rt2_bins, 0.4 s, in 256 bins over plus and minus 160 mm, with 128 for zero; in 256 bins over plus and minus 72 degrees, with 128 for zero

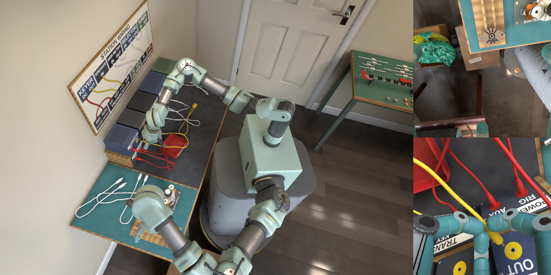R 549 -191 110, 26 -10 -96, 95 19 23, 4, tips 0 -6 132, 12 8 133, -9 4 131. L 458 282 310, 0 0 -100, 0 -100 0, 142, tips 0 82 147, 71 -41 147, -71 -41 147. Base. Camera 352 508 1190, -8 -55 -83, -100 6 5

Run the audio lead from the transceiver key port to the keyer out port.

0 129 131 131 128 128 128 255 128 128 128 128 128 128 128 128 128 128 128 128 128 128 128 0 128 128 128 128 128 128 128 128 128 128 128 128
